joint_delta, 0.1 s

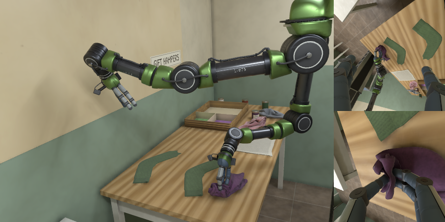R joints -43 0 93 57 -49 114, 368 204 828, 3 46 -89, -5 -89 -46, 4, tips 0 -8 146, 12 14 147, -12 14 147. L joints 17 75 37 38 -108 150, 717 334 1217, -42 -22 -88, 76 -61 -21, 126, tips 0 75 145, 12 -74 146, -12 -74 146. Torso joints 653. Base. Camera 38 1169 1500, 49 -82 -29, -87 -48 -8

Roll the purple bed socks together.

R545464472707515308496t500518491i500487495m500485494 Lt500500500i500500500m500500500 B500500500
